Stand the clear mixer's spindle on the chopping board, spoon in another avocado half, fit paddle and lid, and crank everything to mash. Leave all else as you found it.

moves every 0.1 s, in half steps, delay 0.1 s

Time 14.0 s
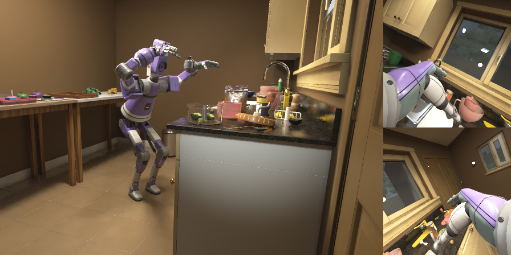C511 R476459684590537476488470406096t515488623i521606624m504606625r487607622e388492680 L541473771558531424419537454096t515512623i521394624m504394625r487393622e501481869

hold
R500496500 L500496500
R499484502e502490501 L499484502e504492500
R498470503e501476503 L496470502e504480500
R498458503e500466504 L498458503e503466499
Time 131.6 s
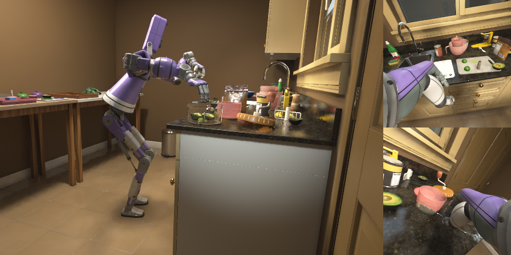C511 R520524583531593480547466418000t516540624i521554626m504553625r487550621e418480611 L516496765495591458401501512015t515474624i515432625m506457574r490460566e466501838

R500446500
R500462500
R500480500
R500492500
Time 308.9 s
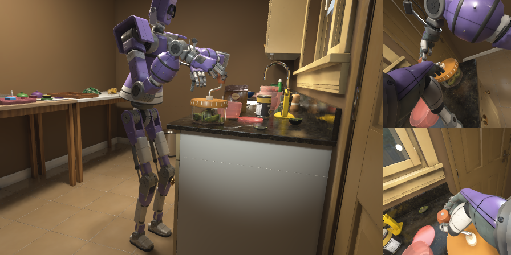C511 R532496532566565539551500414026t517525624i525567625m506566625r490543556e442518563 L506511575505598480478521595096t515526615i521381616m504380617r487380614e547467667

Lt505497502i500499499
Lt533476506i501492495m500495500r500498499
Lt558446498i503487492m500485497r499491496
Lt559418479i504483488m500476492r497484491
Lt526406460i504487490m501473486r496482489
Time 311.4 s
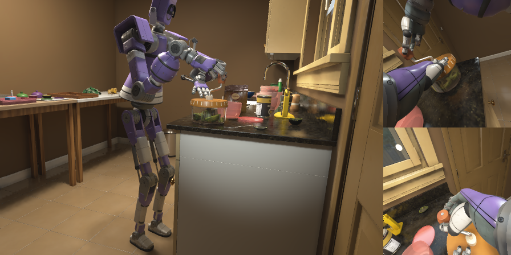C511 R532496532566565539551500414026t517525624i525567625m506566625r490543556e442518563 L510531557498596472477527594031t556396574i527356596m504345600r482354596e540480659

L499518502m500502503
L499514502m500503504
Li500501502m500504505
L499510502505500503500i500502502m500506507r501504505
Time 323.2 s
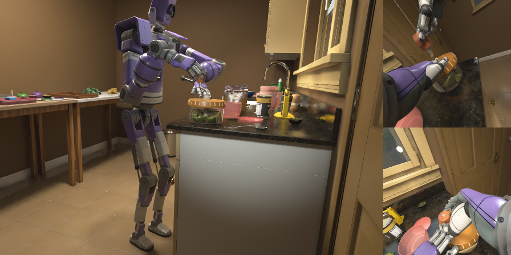C511 R513495539566564538551499414026t515524624i523565625m503565624r490543556e428523568 L509531556499596472480527594030t556396574i527357597m504347602r482355598e540480659

R596498438
R566500411
R527500395 Lr501511510
R486500392e498472455
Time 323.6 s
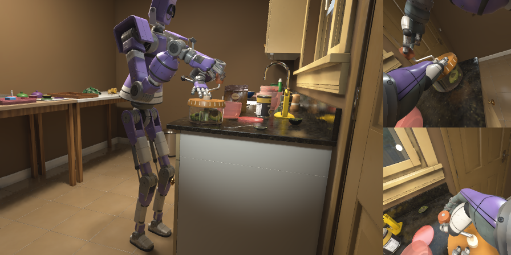C511 R531495529566564539551500414026t515525624i524565626m507566625r490543556e441517561 L509531556499596472480527594030t556396574i527357597m504347602r482356597e540480659

R446500406e472486465
R415500432 Lr502511511
R394500471
R388500513
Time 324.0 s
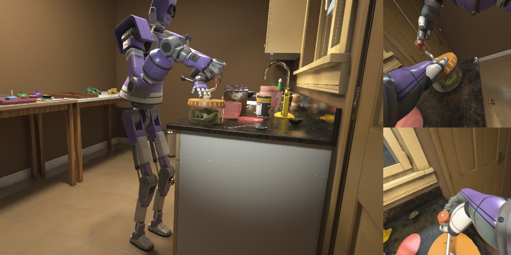C511 R523495511566564539551500414026t516524624i524565626m507566625r490543556e437513554 L510531556498596472480527594030t556396574i527357597m504347602r483356597e540480659

R407500557 Lr501510510
R436500590i497482493m498477489
R481500607
R523502611e511526553
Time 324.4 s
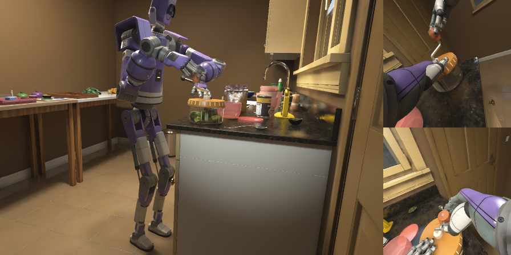C511 R503495520567564538550499413026t516525624i524566626m507567625r490543556e422519561 L509531556499596472480527594030t556396574i527357597m504347602r482356598e540480659

R567502592 Lr502509510
R597502564
R615500521
R614500479 Lm496517516r502511511
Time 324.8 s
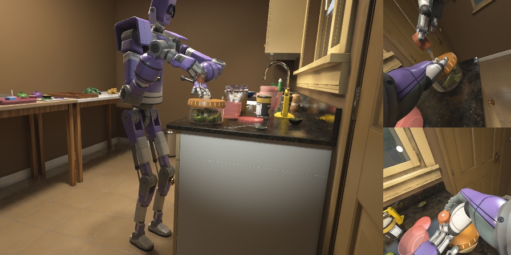C511 R513495539566564539551499414026t516524624i523565625m506565625r490543556e428523569 L509531557498596472479527594030t556396574i527357597m504347602r482355597e540480659

R595500437 Lr501512511
R565500408
R528500393 Lr501511510
R486500392t507542481i498484495m500479490 Lr501509509
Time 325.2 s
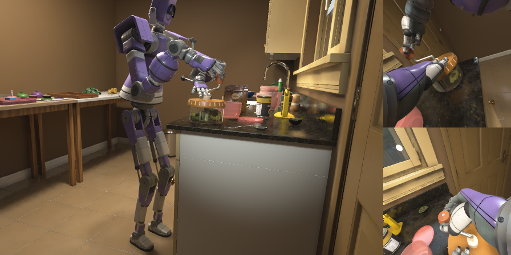C511 R532495529566564539551500414026t515524624i523565625m505566625r490543556e442517562 L509531556499596472480527594030t556396574i527357597m504347602r483356598e540480659

R446500413
R414500436 Lm495516515r501509509
R426498464 Lm495516515
R463498488
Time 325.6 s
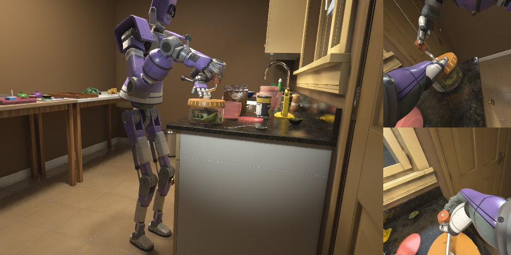C511 R523495512566564539551500414026t516525624i524566626m508566625r490543556e436513554 L510531556498596472480527594030t556396574i527357597m505346602r483355598e540480659

Lm495515514
hold
hold
R499498497
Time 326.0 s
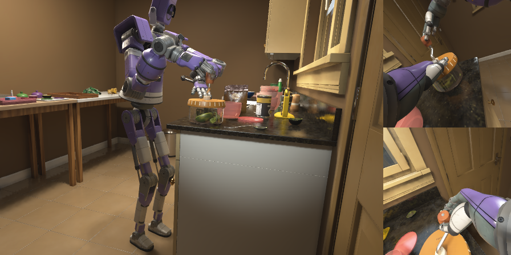C511 R518495510566564539551500414026t516525624i524566626m508566625r490543556e433513553 L509531557498596472480527594030t556396574i527357597m505346602r483355597e540480659

R487498502t506542480i497483494m497477489
R448500514
R418500538e445526531 Lm495515513
R423502573 Lr500510509
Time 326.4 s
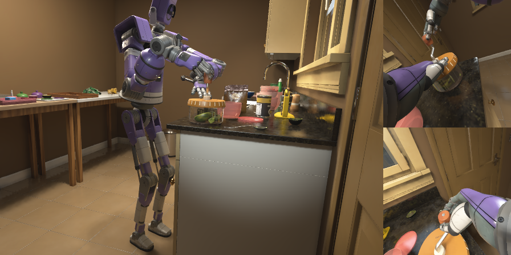C511 R514495511567564538551499414026t515526624i524566626m504567625r490543556e430515554 L510531556498596472480527594030t556396574i527357597m505346602r483355598e540480659

R456502599 Lm495516514
R502502612 Lm495516514
R542504606
R583504581
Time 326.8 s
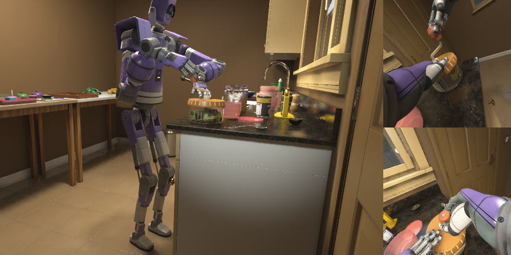C511 R503495529567564538550498413026t515525624i523566626m503566625r490543556e422521565 L509531556499596472479527594030t556396574i527357597m503346601r481355597e540480659

R607504544 Lm496517515r502510510
R617502499m502480490
R609502457 Lm496517515r502511511
R579500421
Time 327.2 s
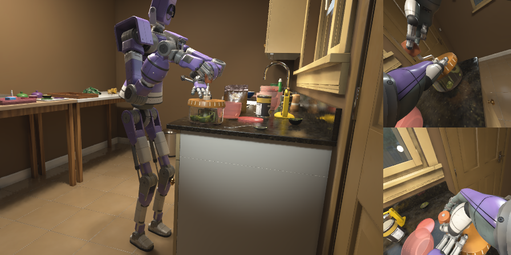C511 R522495539566564539551499414026t515524624i523565625m504565624r490543556e434521567 L509531557498596472480527594030t556396574i527357597m504346601r482355597e540480659

R545500403 Lm496518516
R504500394e512470456 Lr501510510
R466500399
R428500416
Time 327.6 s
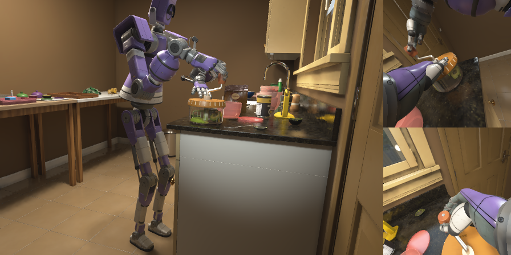C511 R531495521566564539551500414026t515524624i524565625m506566625r490543556e442514558 L509531556499596472479527594030t556396574i527357597m504347602r482355598e540480659

R404500451
R393500493
R396500535
R421500576m499477489 Lm495518516
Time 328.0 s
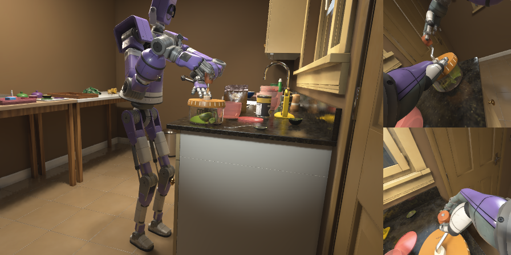C511 R514495511566564539551499414026t516525624i524566625m507566625r490543556e431514555 L510531556499596472480527594030t556396574i527357597m505347602r483355598e540480659

R455500601
R502500612e495530557
R543500604e527522546 Lm496518516r501509509
R582502578 Lr502509509
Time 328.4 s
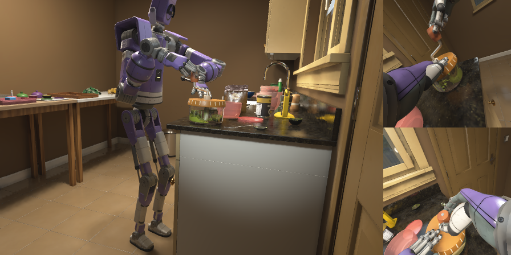C511 R503495529567564538550499414026t517525624i524566626m511566624r490543556e422521565 L510531557499596472479527594030t556396574i527357597m503347602r482356598e540480660

R606502545 Lm497518517
R614498499t504542481i497485495m494478489
R605496459
R582498423 Lm496518516
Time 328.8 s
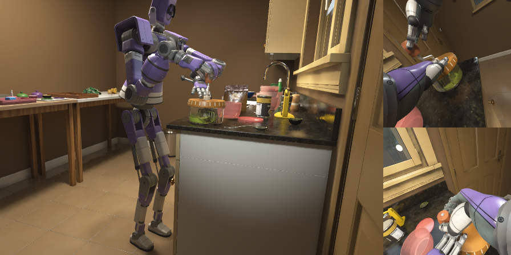C511 R522496539566564539551500414026t517524624i524565625m510566624r490543556e434521567 L509531556499596472480527594030t556396574i527357597m504346602r483355597e540480659

R547500400t508542480m499478490 Lm496517516
R502502393
R464502398 Lm496517515
R427502418 Lm496519516
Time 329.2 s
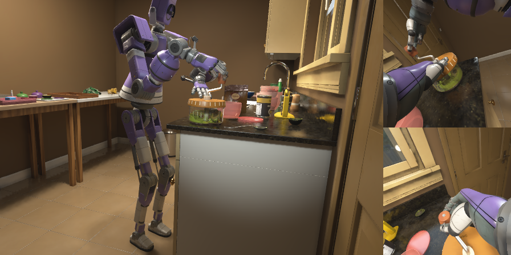C511 R532495521566564539552500414026t515525624i523565625m504566624r490543556e442514558 L509531557499596472479527594030t556396574i527357597m504346602r483355597e540480659

R402502450
R391502492 Lm496518516
R395500534e430530529
R419500575
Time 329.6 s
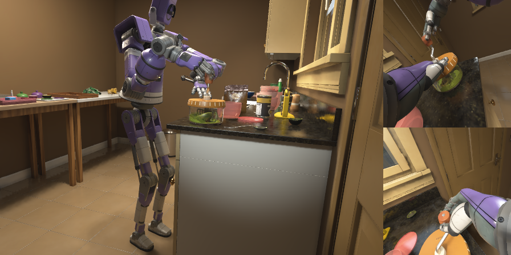C511 R517495510566564539551499414026t515525624i523565625m504566625r490543556e430514554 L510531556498596472480527594030t556396574i527357597m505347602r483355598e540480659

R456502599
R503502610
R544502602
R583502576 Lr501509509
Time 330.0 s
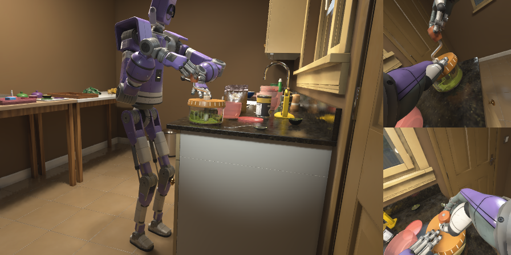C511 R503495528567564538550499413026t515525624i523566626m504566625r490543556e422521565 L509531556499596472479527594030t556396574i527357597m504346602r482355598e540480659

R595502544
R564502514t506542480m501480490
R525500501
R504500498
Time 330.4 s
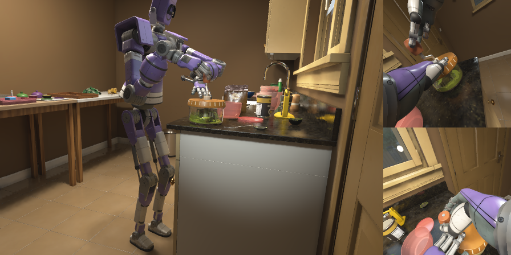C511 R517495540566564539551499414026t515524624i523565625m504565625r490543556e431522568 L510531557498596472479527594030t556396574i527357597m505346602r483355597e540480659

hold
hold
hold
hold
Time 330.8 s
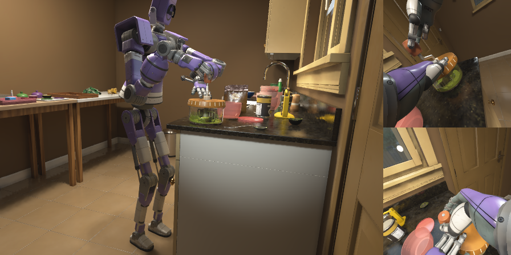C511 R518495540566564539551500414026t515525624i523565625m506566625r490543556e431522568 L510531557498596472479527594030t556396574i527357597m505346602r483355597e540480659

hold
Lm496519516
hold
R510500494
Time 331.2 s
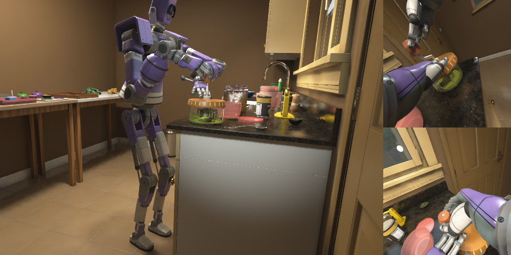C511 R518495540566564539551500414026t515525624i523565625m506566625r490543556e431522568 L510531556498596472479527594030t556396574i527357597m505346602r483355597e540480659

R545500482
R579500463 Lr500509509
R581500429
R556500403
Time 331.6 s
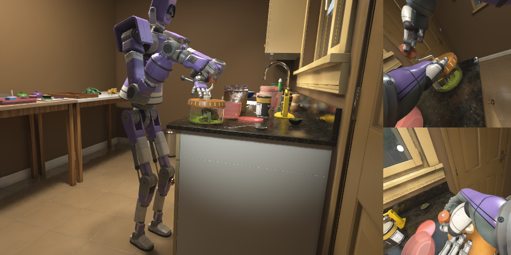C511 R523495539566564539551500414026t515524624i523565625m506566625r490543556e437520566 L509531557498596472479527594030t556396574i527357597m504347602r482355597e540480659

R513500390e518466453 Lm496519517
R473500396
R434500415
R406500443 Lm496519517
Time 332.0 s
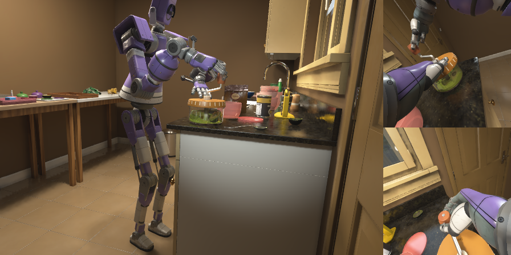C511 R530495517566564540552500414026t515524624i523565625m506566625r490543556e441513556 L509531556498596472479527594030t556396574i527357597m504347602r482355597e540480659

R392500483
R394500526
R416500569
R448500597m499477489
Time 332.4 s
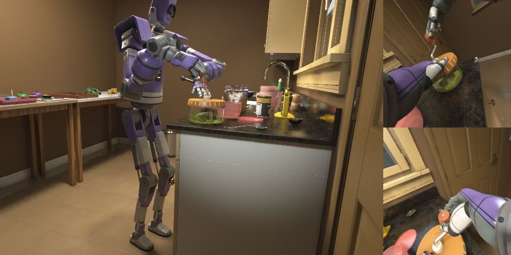C511 R510495513567564538551499414026t515525623i523566626m506567625r490543556e427516556 L510531556499596472480527594030t556396574i527357597m504347602r482355598e540480659

R492502609e490532557
R534502608
R576502584
R603504553m502478490
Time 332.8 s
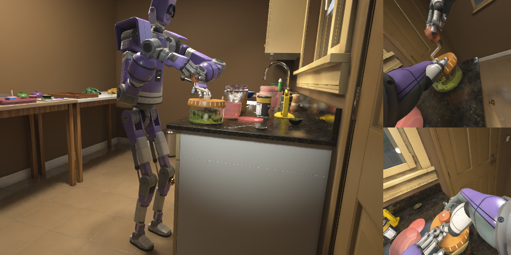C511 R505495533567564538550499414026t514525623i523566625m504566624r490543556e423522567 L509531557499596472479527594030t556396574i527357597m503346602r481355598e540481659

R614502506
R611500465
R586500428
R555498402i498486495m497477489 Lm497519516
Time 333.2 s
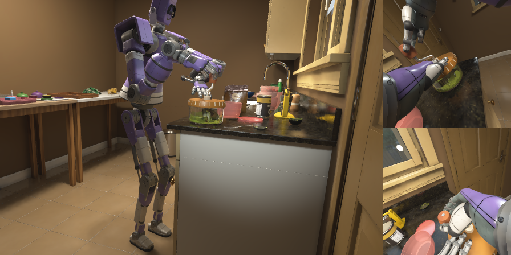C511 R526495537566565539551500414026t516524623i524565625m508566625r490543556e437520566 L510531556498596472480527594030t556396574i527357597m504346602r482355598e540480659

R511498393
R474498394 Lr501508509
R436500416
R406498443
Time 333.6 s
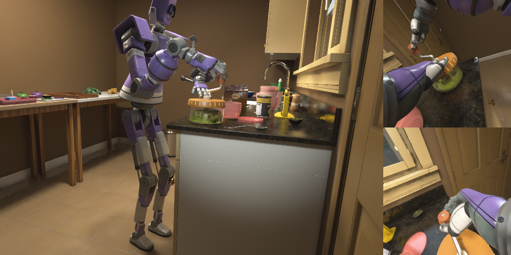C511 R530495517565564540552500414026t516524624i524565625m508566624r490543556e441513556 L510531556499596472479527594030t556396574i527357597m504347602r482355598e540480659

R392500486e431518506 Lr501510510
R394500526
R416500569 Lm496518516r500510510
R448500597 Lm496518516r500509509
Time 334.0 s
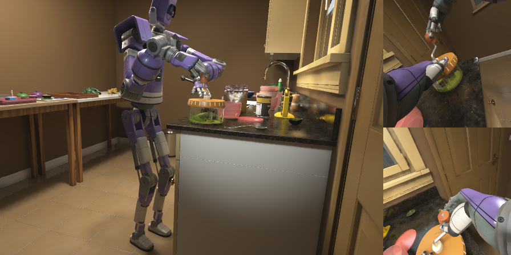C511 R510495513567564538551499414026t516525623i524566625m508566625r490543556e428516556 L510531556499596472479527594029t556396574i527357597m505347602r483356598e540480659

R494500610
R535500606 Lr501509508
R574502583 Lm497518516
R603502553e573502517 Lr501508508
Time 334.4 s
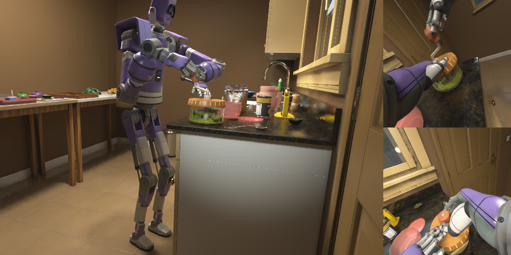C511 R505495533566564538550499414026t516525623i524565625m508566625r490543556e422522566 L510531557499596472479527594030t556396574i527357597m503347602r482355598e540481659

R614500506 Lr501508508
R612498466
R587498426 Lm497518517
R555498402t507542481i498486496
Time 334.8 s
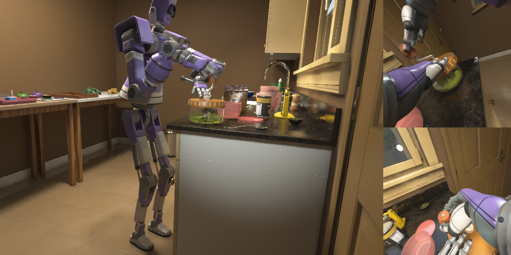C511 R526495537566564539551500414026t516525623i524565625m508566625r490543556e438520566 L510531557498596472479527594030t556396574i527357597m504346602r483355597e540480659

R511500393
R474500394 Lm497517515
R436500416 Lm497517515
R406498443
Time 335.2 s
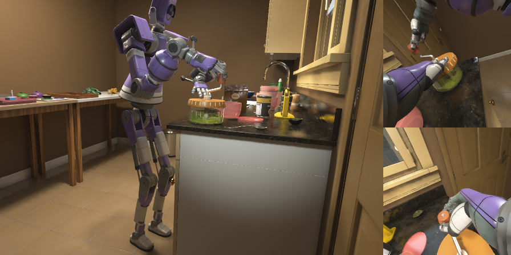C511 R530496517566564540551500414026t516524624i525565625m508566625r490543556e441513556 L510531556498596472479527594030t556396574i527357597m504346602r483355597e540480659

R392498486 Lm497518516
R396498527 Lm496519516
R420500569t507542480m497476487
R448500597e460536557
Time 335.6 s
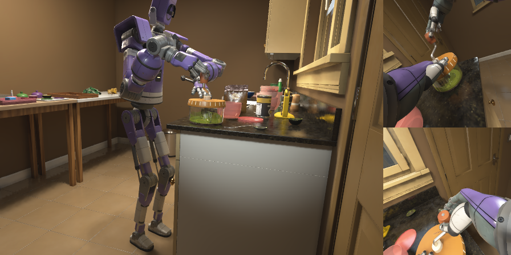C511 R509495513566564539551499414026t516525624i525566626m508566625r490543556e427516556 L510531556499596472479527594030t556396574i527357597m505346602r483355597e540480659

R494500610 Lm497518516
R536500605 Lm497519517
R575500581
R595500548 Lm498519517
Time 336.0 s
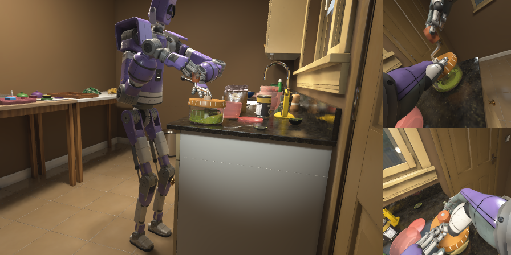C511 R505495533566564538550499414026t517525624i525565626m508566625r490543556e423522567 L510531556499596472479527594030t556396574i527357597m504346601r482355597e540480659

R570500520
R533498503
hold
hold
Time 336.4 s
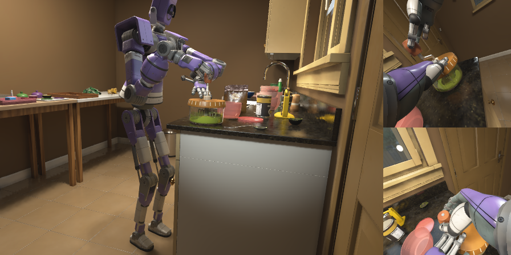C511 R518496540566564539551500414026t517525624i525565626m508566624r490543556e431522568 L510531556498596472479527594030t556396574i527357597m505346601r483355597e540480659

Lr500509509
hold
Lm496520518
R501498498
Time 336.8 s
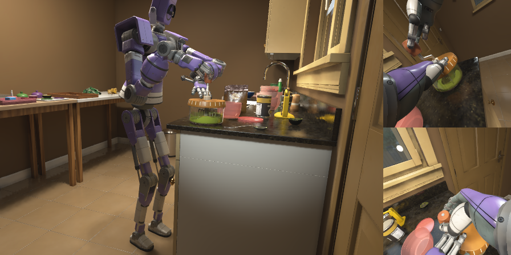C511 R518496540566564539551500414026t517525624i525565626m508566624r490543556e431522568 L510531556498596472479527594030t556396574i527357597m505346601r483355597e540480659

R530498488 Lr499509509
R572498472
R584498440
R567498409
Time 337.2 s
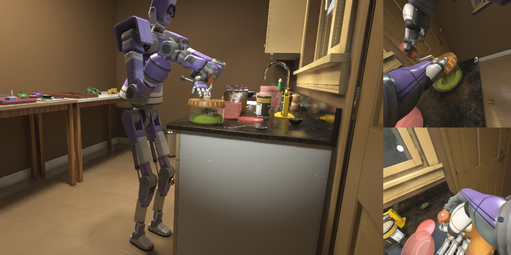C511 R524496538566564539551500414026t517525624i525565626m508566624r490543556e436521566 L509531556498596472479527594030t556396574i527357597m504346602r482355597e540480659

R525498394
R484498393
R445498408
R412498432e450498478
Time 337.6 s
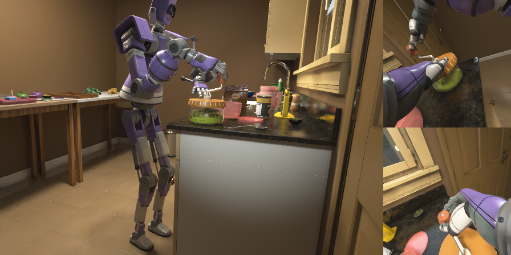C511 R532495521566564539551500414026t516525624i525565626m508566624r490543556e441513556 L510531556499596472479527594030t556396574i527357597m504346602r482355597e540480659

R395498473 Lr500508509
R391498515
R411498557 Lm498520517
R436500590
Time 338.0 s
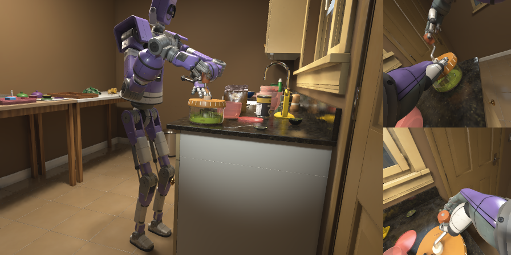C511 R511495512566564538551499414026t517525624i525565626m508566625r490543556e429516555 L510531556499596472479527594030t556396574i527357597m504346602r482355598e540480659

R480500606 Lr501509509
R521500612 Lr501509509
R563500590
R594500564e569504521 Lr501508508
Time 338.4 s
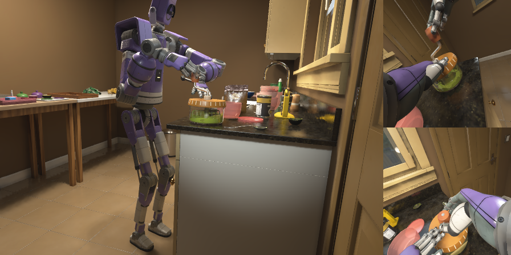C511 R504495532567564538550499414026t517525624i525565626m508566624r490543556e422522566 L510531556499596472479527594030t556396574i527357597m504347602r482355598e540480659

R612498522t507542481i498487496m497477489
R616498480t507542480
R594498439 Lr500507507
R564500410t508542480m499478490
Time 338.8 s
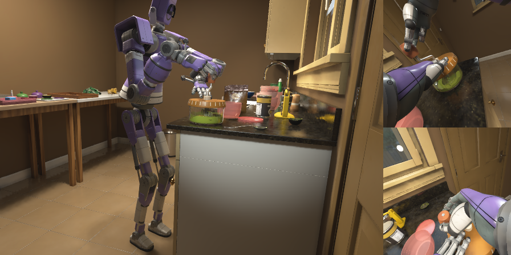C511 R525495538566564539551500414026t516525624i525565626m506566625r490543556e437520567 L510531556499596472479527594030t556396574i527357597m505347602r483355598e540480659

R525500394 Lr499507507
R485500391
R443500407m503480492
R412500432
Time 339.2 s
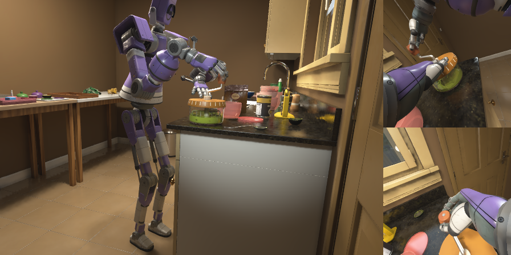C511 R531495518566564539552500414025t516525624i526565626m501565624r490543556e441513557 L510531556499596472479527594030t556396574i527357597m505347602r483355598e540480659

R396500472
R394498515m501479490
R408498558
R436498590i496485495m501477489e453536553 Lr499508507
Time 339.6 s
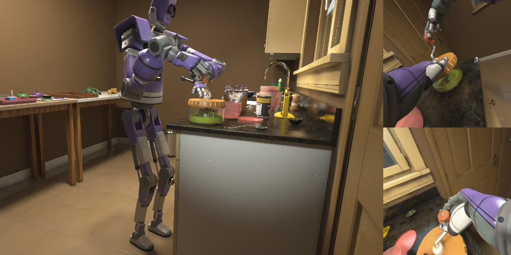C511 R511495512566564538551499414025t517526624i527566626m504567625r490543556e428515555 L510531556498596472479527594030t556396574i527357597m505347602r483355598e540480659

R479500608e482534559
R522500610
R564500593
R594502564 Lm498520517r501507507
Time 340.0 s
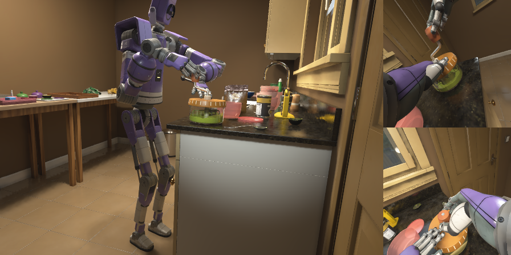C511 R504495531567564538550499414026t518526624i526566626m506567625r490543556e422522566 L510531556499596472479527594030t556396574i527357597m503346602r481356597e540480659

R611500523t505541481
R613498478 Lm498520517
R594498439
R567498409 Lr500507508
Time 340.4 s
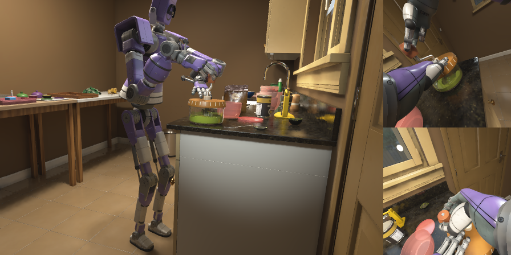C511 R525496538566565539551500414026t517526624i526566626m506567625r490543556e436520567 L510531556498596472479527594030t556396574i527357597m504346601r482355597e540480659

R524498396
R486498392
R446498413 Lr500508509
R415498439 Lm498520518
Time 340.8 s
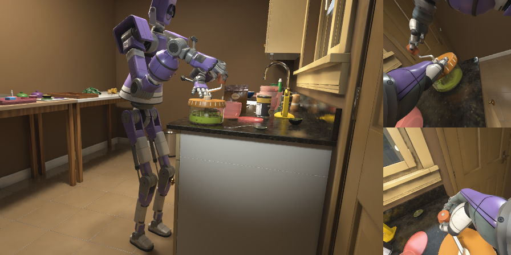C511 R530496518565564539552500414026t517525624i526566626m506566625r490543556e441513556 L510531556498596472479527594030t556396574i527357597m504346601r482355597e540480659

R429498468t507541480m499476488
R465498489 Lr500507508
Lr500508508
Rt505541480m494475486 Lr500510509
